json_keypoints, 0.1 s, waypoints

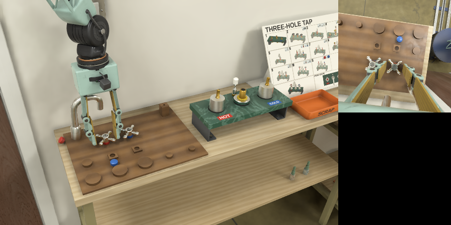R 761 283 40, 0 -11 -99, -100 0 0, 64. Camera 588 -576 720, 35 74 -57, 91 -42 1
{"arm": {"points": [761.5, 295.4, 159.0, 803.2, 282.6, 39.7, 719.6, 283.0, 39.7]}}

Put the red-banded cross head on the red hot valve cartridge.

{"arm": {"points": [761.7, 295.8, 159.6, 784.9, 282.8, 40.1, 737.3, 283.6, 40.3]}}
